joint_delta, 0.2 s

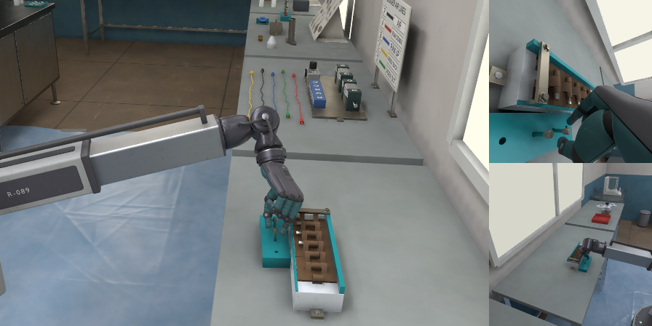R joints 48 102 262 -44 -94 39, 445 -632 942, -42 9 -90, -21 -98 0, 7, tips 15 30 122, 15 68 123, 6 36 86, -8 31 78, -17 32 69. Torso joints 479. Base. Camera -461 -1048 1583, 78 44 -44, 50 -86 4

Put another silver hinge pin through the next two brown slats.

R501500498500501500495t500505500i501497500m500500500r500500500l499501502
